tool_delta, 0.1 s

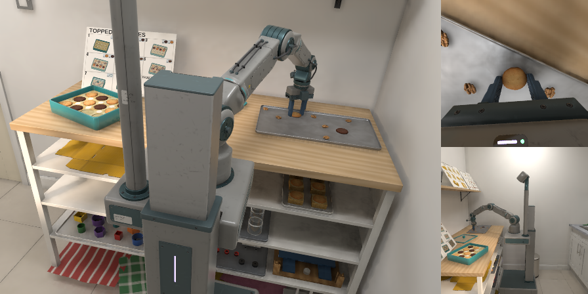R 371 613 1388, 0 100 0, 95 0 32, 48. Base. Camera 630, 3 50 86, 100 -6 0

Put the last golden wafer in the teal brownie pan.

R500500495500500500496 B500500500
